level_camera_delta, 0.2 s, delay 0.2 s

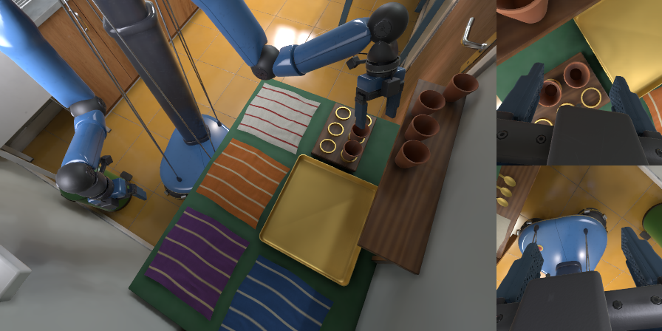R -452 715 182, 0 100 0, -96 0 -27, 94. L 301 554 355, 17 87 -46, -94 0 -33, 79. Base. Camera 796, -7 92 38, 100 8 0

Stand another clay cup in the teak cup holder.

R500500500 L505438443496498499500 B500500500
